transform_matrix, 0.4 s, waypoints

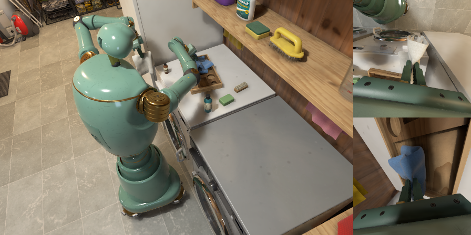R 646 41 928, 59 -19 -78, -66 45 -60, 7. L 382 243 1036, 14 -10 -99, 56 83 0, 8. Base. Camera -267 -780 1831, 41 50 -77, 68 -72 -10
right matrix: -0.464 -0.659 0.592 0.646 -0.874 0.448 -0.185 0.041 -0.143 -0.604 -0.784 0.928; gripper: 0.007
left matrix: -0.817 0.559 0.140 0.382 0.550 0.829 -0.100 0.243 -0.172 -0.004 -0.985 1.036; gripper: 0.008
base: 0.000 0.000 0.000

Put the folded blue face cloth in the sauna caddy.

right matrix: -0.475 -0.701 0.532 0.612 -0.868 0.474 -0.149 0.064 -0.147 -0.533 -0.833 0.896; gripper: 0.018
left matrix: -0.819 0.556 0.141 0.382 0.547 0.831 -0.099 0.243 -0.172 -0.004 -0.985 1.036; gripper: 0.005
